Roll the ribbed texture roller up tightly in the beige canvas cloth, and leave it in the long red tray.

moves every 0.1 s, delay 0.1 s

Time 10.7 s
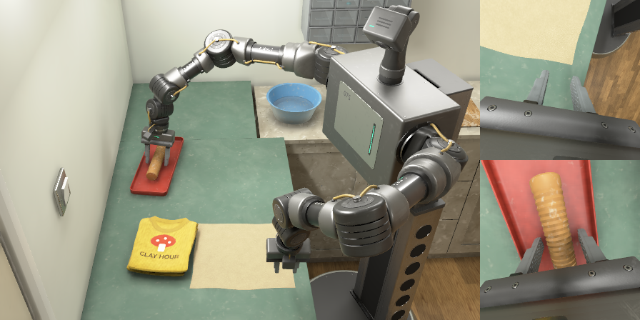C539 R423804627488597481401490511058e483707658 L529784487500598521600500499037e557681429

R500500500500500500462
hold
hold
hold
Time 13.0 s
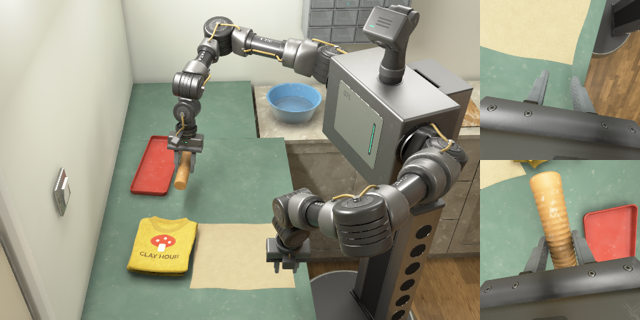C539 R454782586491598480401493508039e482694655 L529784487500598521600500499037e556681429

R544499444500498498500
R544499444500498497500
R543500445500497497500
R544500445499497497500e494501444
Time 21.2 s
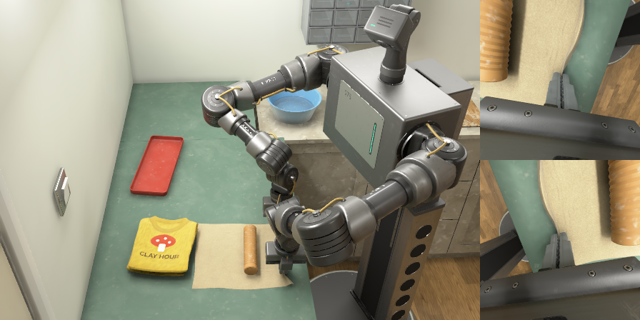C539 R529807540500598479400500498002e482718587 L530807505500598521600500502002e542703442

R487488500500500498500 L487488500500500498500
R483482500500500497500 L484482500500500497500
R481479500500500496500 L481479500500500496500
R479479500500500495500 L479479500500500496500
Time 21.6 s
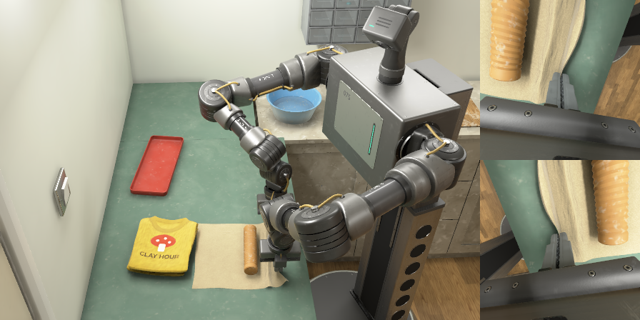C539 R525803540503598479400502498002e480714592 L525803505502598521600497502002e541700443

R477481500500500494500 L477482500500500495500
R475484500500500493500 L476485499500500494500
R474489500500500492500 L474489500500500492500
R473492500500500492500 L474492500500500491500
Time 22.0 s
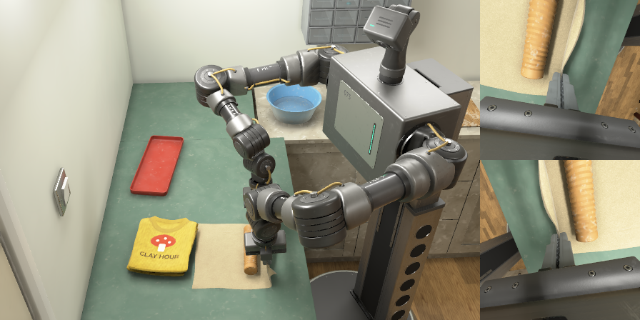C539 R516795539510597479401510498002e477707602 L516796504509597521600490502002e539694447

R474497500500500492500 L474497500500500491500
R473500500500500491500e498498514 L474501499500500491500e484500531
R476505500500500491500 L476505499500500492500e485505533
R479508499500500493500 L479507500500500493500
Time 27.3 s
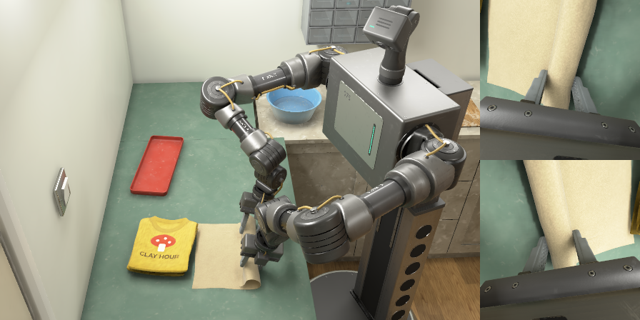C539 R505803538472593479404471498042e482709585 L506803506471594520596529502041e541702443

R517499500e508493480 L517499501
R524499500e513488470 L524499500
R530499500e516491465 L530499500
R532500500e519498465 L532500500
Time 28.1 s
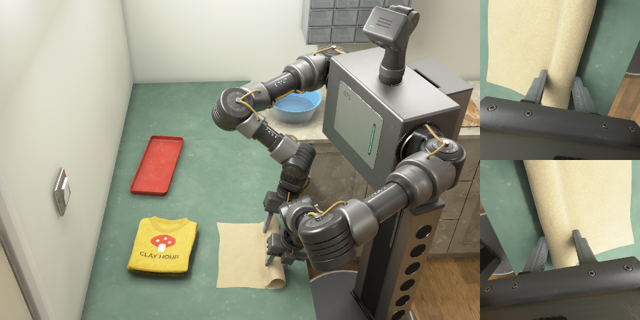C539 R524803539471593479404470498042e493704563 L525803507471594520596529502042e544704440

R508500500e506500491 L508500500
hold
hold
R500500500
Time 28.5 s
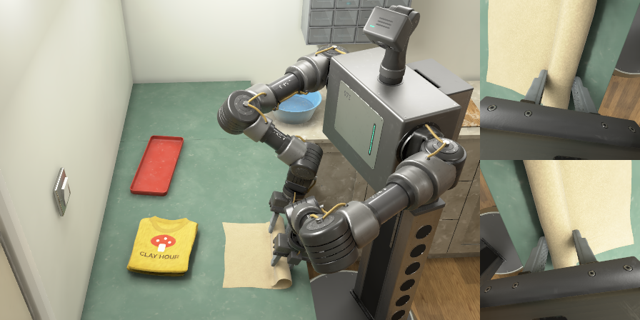C539 R527803539472593479404471498042e497703558 L528803507471594520596529502041e544704439

hold
hold
R500500500500500497500 L500500501500500497500
R499501500500500492500 L499501501500500493500
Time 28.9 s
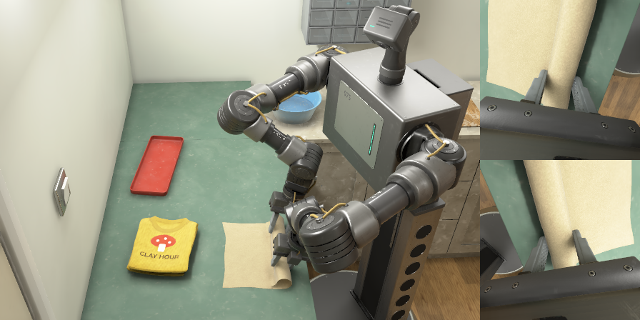C539 R528803538472594479404471498042e497703558 L528803507472594520596529502042e544704439

R497501501500500487500 L497501501500500487500e493488508
R496501501500500483500 L496501501501500483500
R496501500500500480500 L496501501501500481500
R497501500500500479500 L497501500500500480500
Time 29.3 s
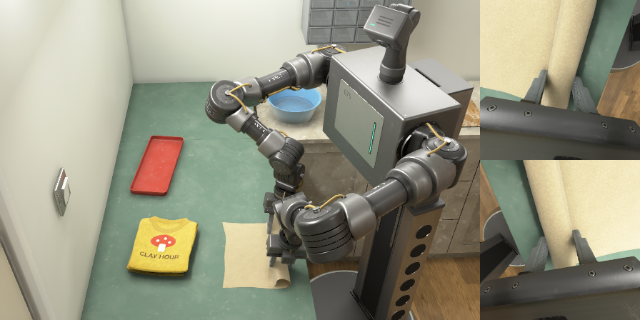C539 R527803539490597480401489499041e487705573 L527803507489597521599510502042e542700442

R497500499500500479500 L496501500500500480500
R496500500500500479500 L496501500500500480500
R496500500500500480500 L497501500500500480500
R497500499500500480500 L497501500500500480500e485501524
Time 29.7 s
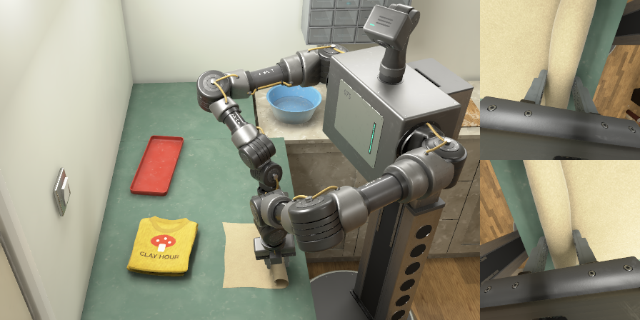C539 R525803539518596480402518498041e479709594 L526803507517596521598482502042e538699447

R497500499500500481500 L497501500500500481500
R497500500500500483500e498509516 L497501500500500483512
R498500500500500489500 L498500501500500489500
R500501499500500495500 L499500500
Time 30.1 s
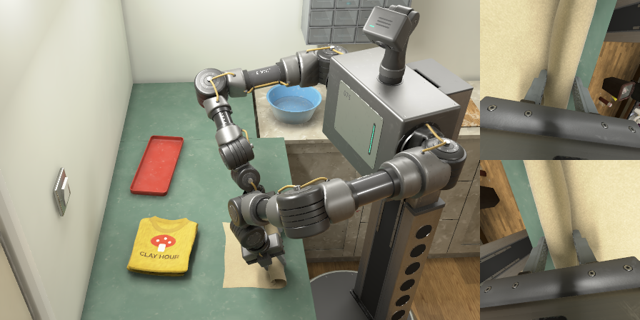C539 R524803539541589480409542498041e477713604 L524803507541589521590457502041e532700457

L500499499
L500498499
L498497499
L497495499
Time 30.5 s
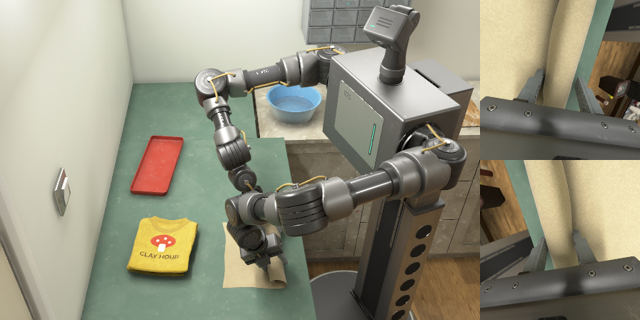C539 R524803538543588480410544498041e477714605 L524802507542588521590456502053e531700459

L495489498
L494482496
L493478495
L492477496500500500507
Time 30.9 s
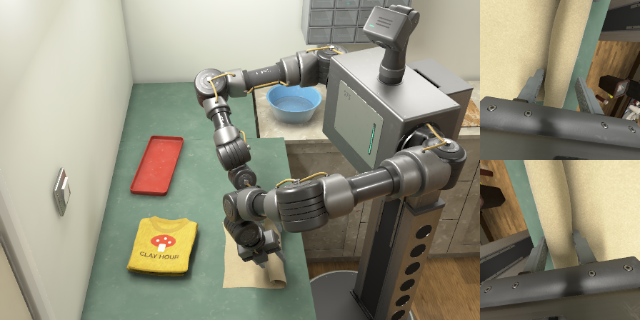C539 R524803538544588480410544498041e477714605 L522797506542588521590456502053e532697459

L493483498501501504500
L494491499502502510515
L495496500504503519500
L493495501505505528507
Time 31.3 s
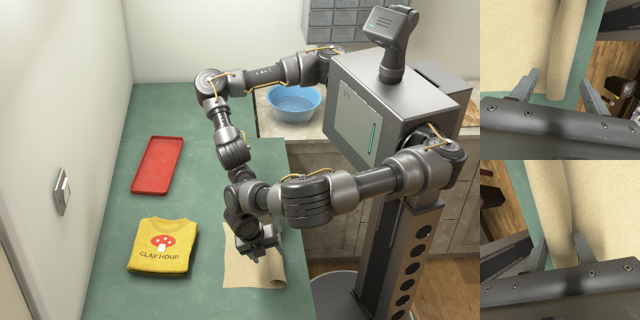C539 R524803538544588480410544498041e477714605 L519791505535591522594465499068e534692456

L491492503506506535500
L490490504507506538507e529496460
L489489504508506539500
L489488504507506540507
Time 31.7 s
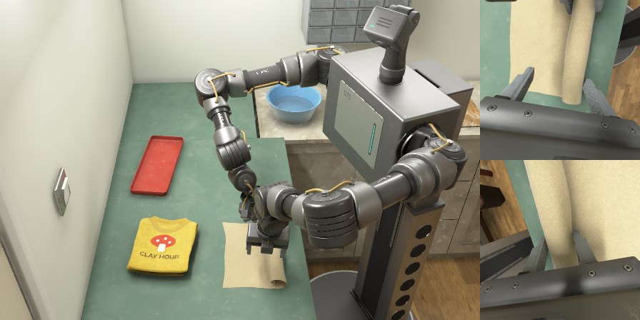C539 R524803538544588480410544498041e477714605 L516788506490595529599513490082e543689441

L490487504507506539500
L491486504507507539507
L494487504506505536500
L497489505505502533500e556575472
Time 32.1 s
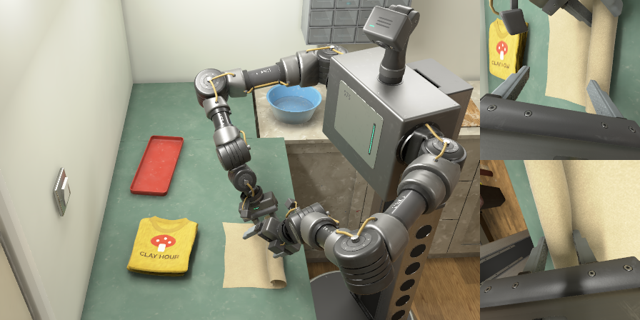C539 R524803538544588480410544498041e477714605 L512783508447574540576563485096e559702424

L501490507504499530507
L505493508503496526500e553584498
L509495509503494522500e550586513
L510496510502492522506e547588527
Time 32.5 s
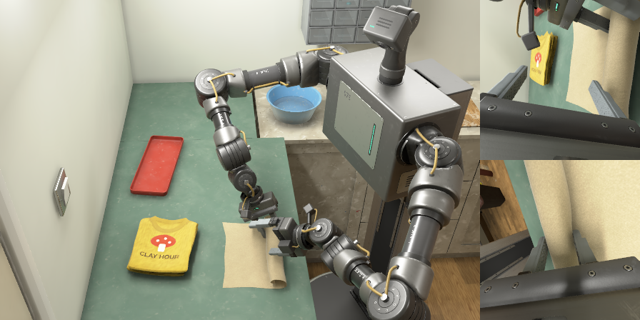C539 R524803538543588480410544498041e477714605 L513779511422547542548587490103e580732417

L513497512502491523500e544587541
L516498512502489525500e544581551
L516500512502488524500e544567551
L515502510502489521500e539549545
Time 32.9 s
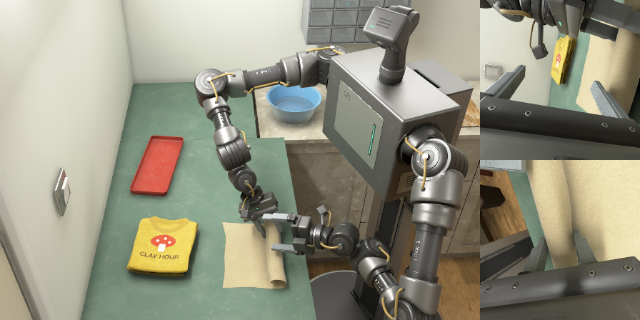C539 R524803538543588480410544498041e477714605 L519777516407520532520598497109e597764431

L510507507502493514500
L506511504501496507500
R500501500500500500500 L501510502
L500508501
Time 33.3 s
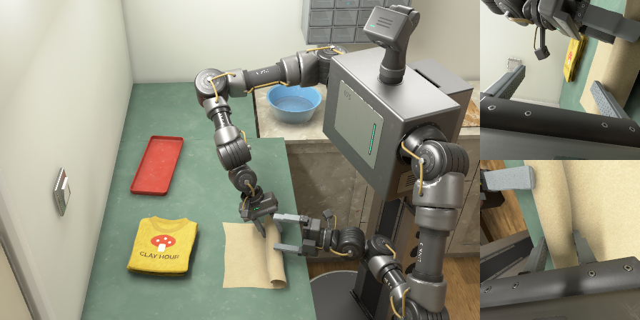C539 R524803538543588480410544498041e477714605 L522780518403504524504600499109e608777443

hold
L500503501
hold
hold
R500500501500500500513
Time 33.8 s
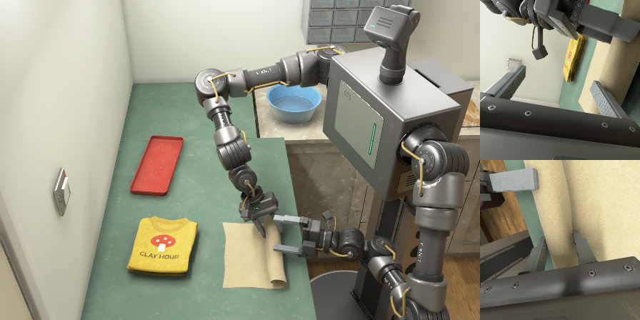C539 R524803538543588480410544498041e477714605 L522781518403503524503600499108e608778444

hold
R500499501
R499498501
R498496500
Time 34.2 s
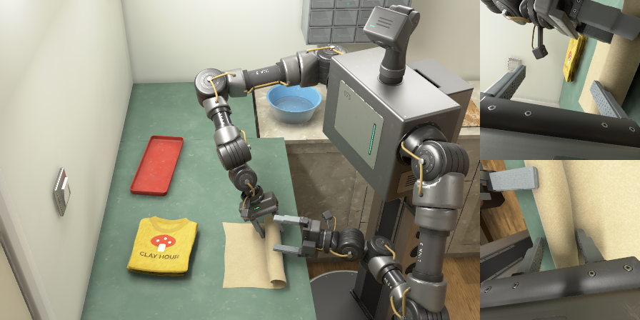C539 R524803539543588480410544498054e477714605 L522781518403503524503600499108e608778444

R497494501
R495487502
R492481503
R491477504
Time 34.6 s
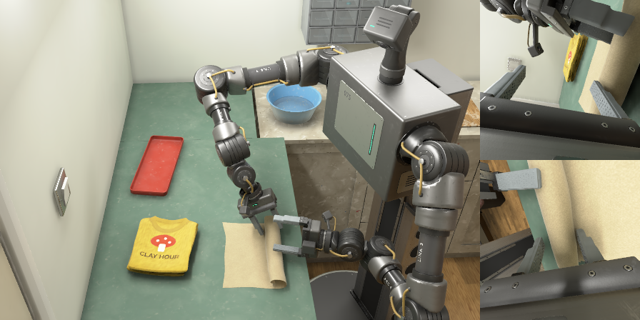C539 R522799539543588480410544498054e476712606 L522781518403503524503600499108e608778444

R491477504500500500510e497479506 L499503500
R490483506500500504500 L493503500
R487487508499500509520 L485502500
R480487515497501516500 L477502500
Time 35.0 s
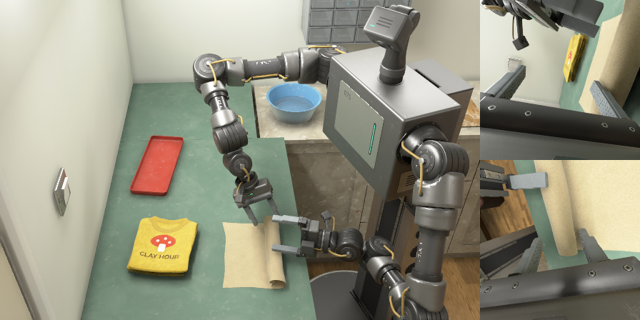C539 R518791541540589479408540498068e475704610 L521781518403503524503600499108e608778444

R472482520495501522506 L471503500
R468478523494501526500 L465503500
R469478523495501526500 L462504500e469493501
R475482518496501521500 L459505500e467492502
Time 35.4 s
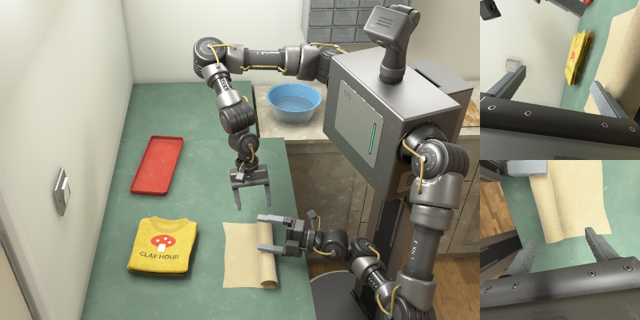C539 R508783549510596472401510498080e475694617 L509780518403503524503600499108e600776444

R482488511497500514500 L459505500e468491502
R491495505 L459505500
R497499502500500502500 L461504500
L464504499
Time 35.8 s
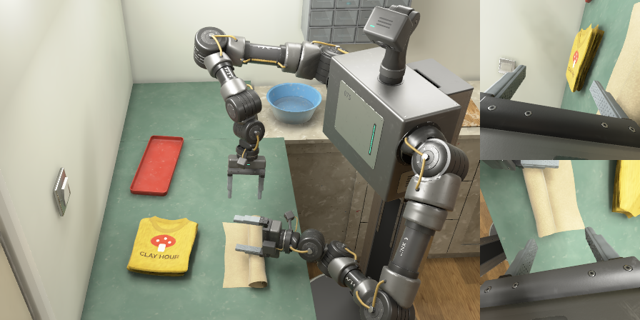C539 R502779554494595469400493498080e476688622 L492781518403503524503600499108e587773445

L468504499
R500500499 L473504500
L479503500
L489499500
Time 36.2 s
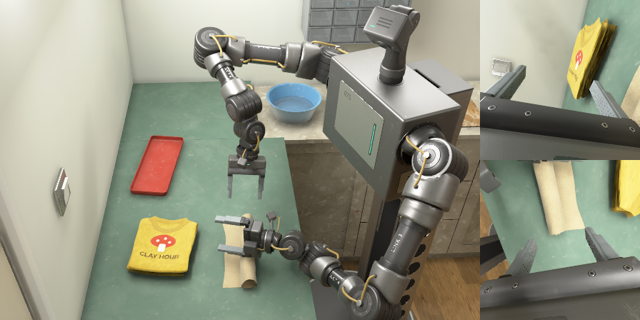C539 R502779554494595469400493498080e476688622 L481781518403504524504600500108e579770447

L498494500
L510489500e503498495
L521487500e508499493
L534490500
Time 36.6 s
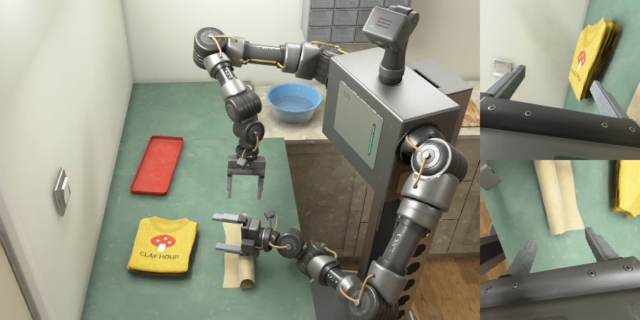C539 R501779553494595469400493498080e476688622 L481778517403504524504600499109e577769446

L541496500
L538501501
L531505501
L520505501
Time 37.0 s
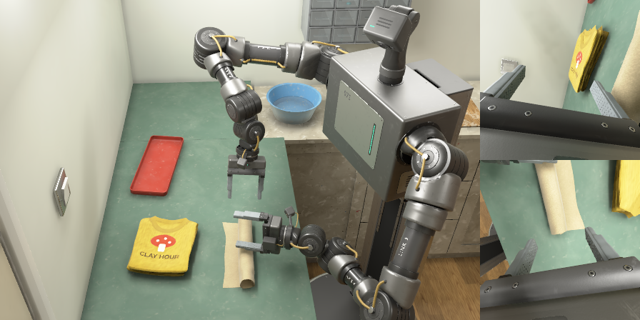C539 R501779553494595469400493498080e476688622 L495776518403504524504600499109e586772444

L511505500
L504503500
hold
hold
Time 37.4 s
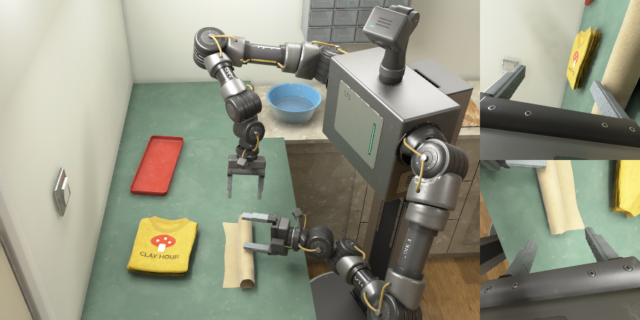C539 R501779553494595469400493498080e476688622 L500778518403504524504600499109e591774444

hold
R498500500 L500503500
R495500500 L500506500
R491500500 L501508501
R489500501 L499507501
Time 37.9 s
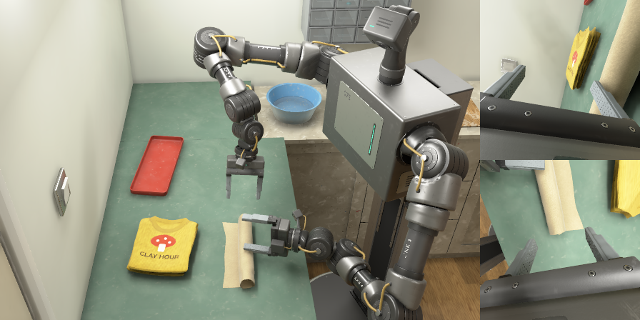C539 R500779553494595469400493498080e476688622 L500780518403504524504600499109e592774444

R488500501 L491505500e491497501
R488500500 L481503500
R487500499 L471502500
R487500499e501497503 L463503499
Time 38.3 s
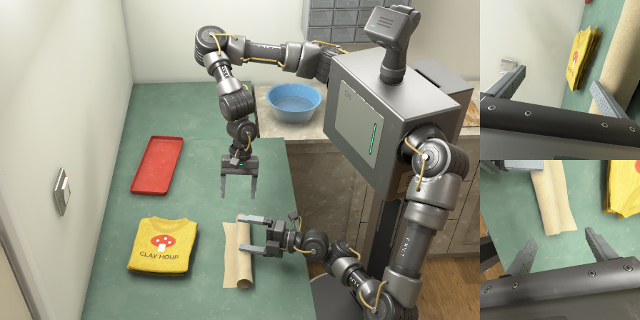C539 R496779553494595469400493498080e476688625 L496780518403503524503600499108e589773445

R487500500 L458503499
R487500500 L456504499
R488500500 L457504499
R488500500 L460504500e474490509
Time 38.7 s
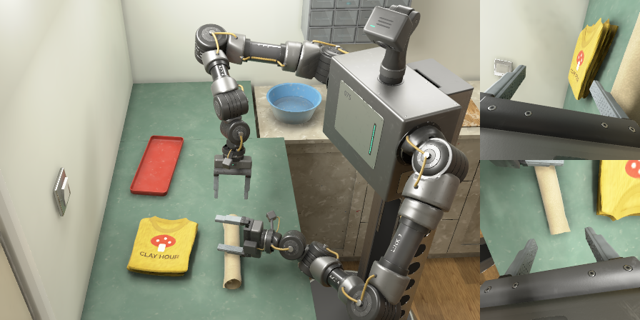C539 R491779553494595469400493498080e476688627 L481780518403503524503600500108e579770447

R488500500 L467504500e478491508
R488500500 L474504500
R490500500 L485501499
R492500499 L494496499
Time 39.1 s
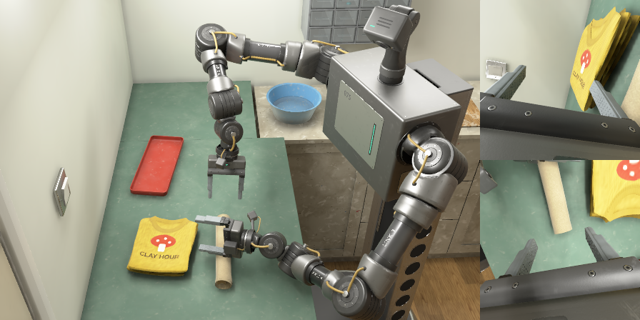C539 R486779553494595469400493498080e476688629 L468780517403504524504600499108e570766449

R496501498 L502489494500500501500
R499502495 L506483487
R501505487501500501500 L512482475
R501508478502500501500 L516484465
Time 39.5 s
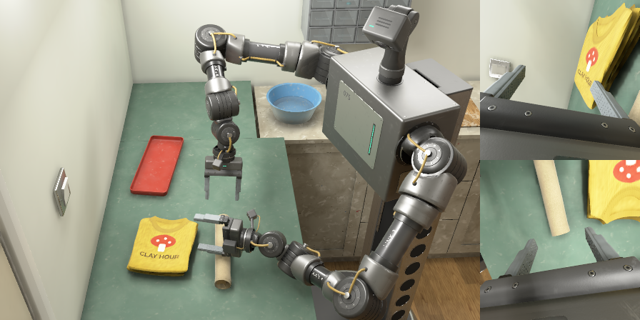C539 R484780552494595469400493498080e476688629 L468776514403504524504600499109e570764447

R501511469503500501500 L520486457e524480462
R500513463504501501500 L521486454e527477461
R500515461504501501500 L521487455e528477464
R500515462504500502500 L519488459e528478469
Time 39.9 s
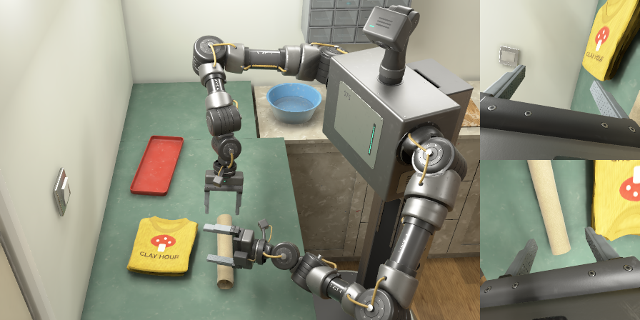C539 R484784539493596474400492498080e475691614 L476770497403504524504600499109e579757433

R501514463503500502500 L515490469
R501513466503500502500 L510493479
R500510474 L505497490
R499507483501500501500
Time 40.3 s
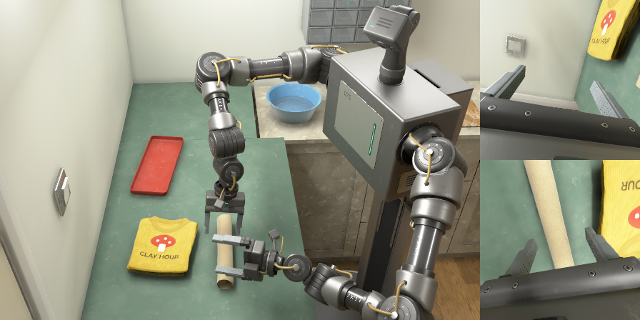C539 R485790525490597478401490498080e478695595 L482766485403503524503600499109e588750423

R500503492
R500501498500500500500
hold
hold
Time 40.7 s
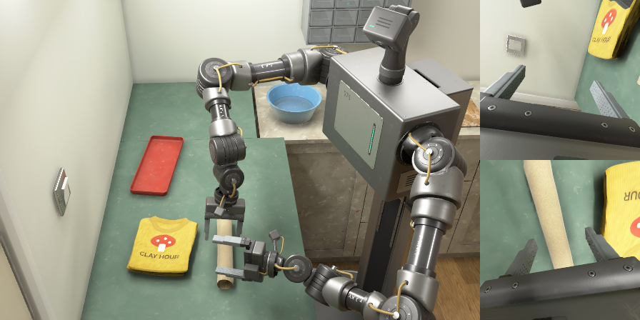C539 R485791522490597479401490498080e480696589 L482766485403503524503600499109e589749422

hold
R502506500500500500496e501500497
R503512500500500500492
R504519500
R504522500500500500496
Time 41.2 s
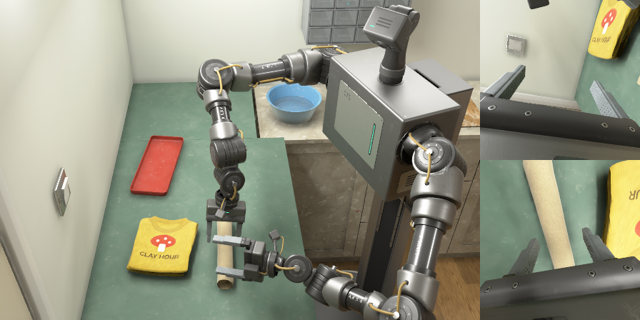C539 R485794521490597479401490498072e480697589 L482766485403503524503600499109e589749422

R503522500
R501519500
R500515500
R500511500
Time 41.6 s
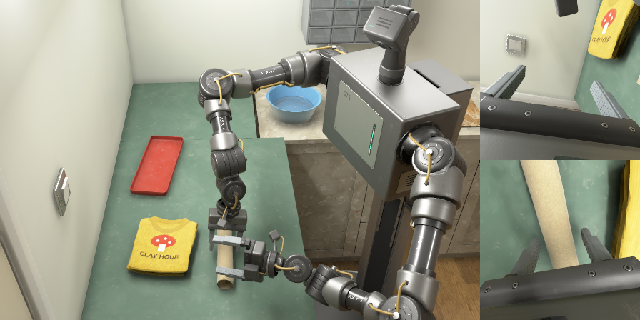C539 R486803521490597479401490498068e480704587 L482766485403503524503600499109e589749422

R500506501
hold
hold
R501500500500500500460
R500500500500500500460
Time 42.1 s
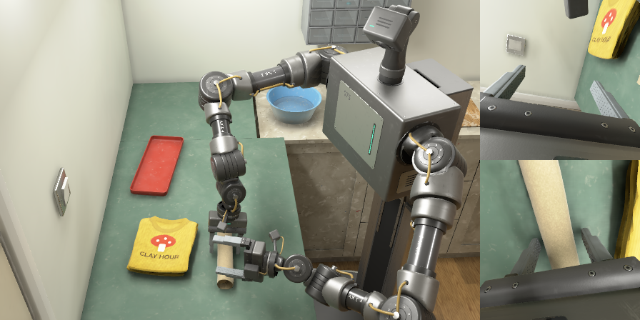C539 R486805522490597479401490498068e480706587 L482766485403503524503600499109e589749422

R500500500500500500460
R500499500500500500460
R500499500500500500469
hold
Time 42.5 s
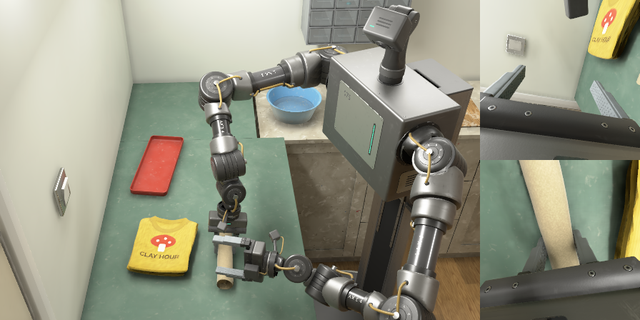C539 R486805521490597479401490498042e480706587 L482766485403503524503600499109e589749422

R500500500
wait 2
R500495500
R500490500
R499482501
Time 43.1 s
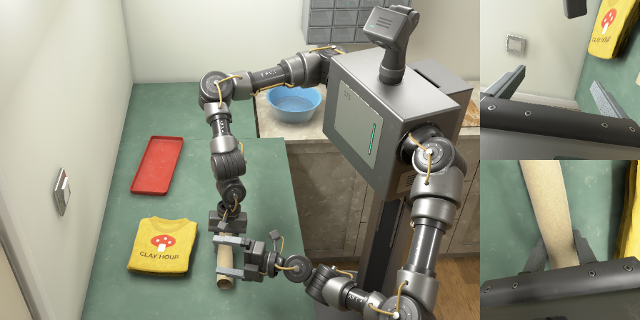C539 R486804521490597479401490498042e480706587 L482766485403503524503600499109e589749422

R499475504
R495467510e496473513
R490462518e495469520
R484460528e494467531
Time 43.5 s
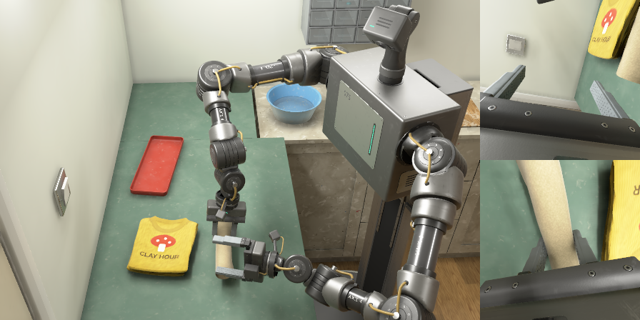C539 R485793524490597479401489498042e479699590 L482766485403503524503600499109e589749422

R480463536e494471540
R475469544500501500500e494476550
R472478549500502500500e496484553
R469488555500502500500e498491556
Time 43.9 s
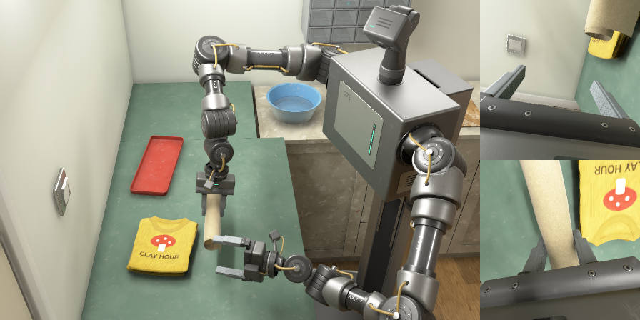C539 R478781537490597479401489499042e477687606 L482766485403503524503600499109e589749422

R467495558500503500500e501495557
R466498560500503500500
R466499561501503500500
R465499561501503500500
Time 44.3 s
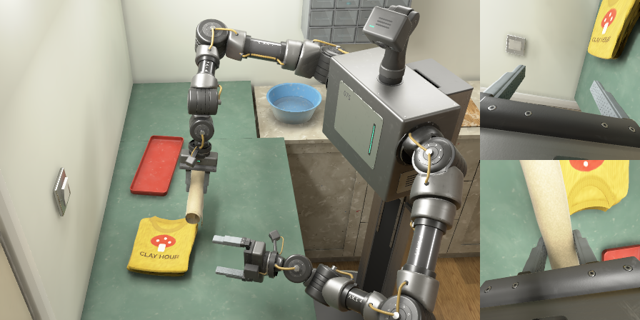C539 R462778562489597479401490503042e477684629 L482766485403503524503600499109e589749422

R465500561500503500500e512500549
R465500561500503500500
R465499561500503500500
R466499559500503501500
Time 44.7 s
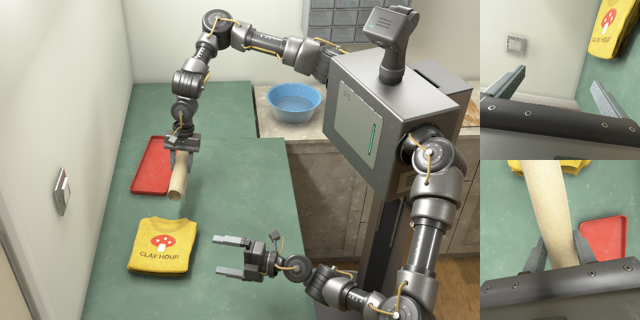C539 R448778587489597480401490507042e481685649 L482766485403503524503600499109e589749422

R466501557500503501500
R467503552e508503518
R467506547501502500500e504506510
R468508540e500511503
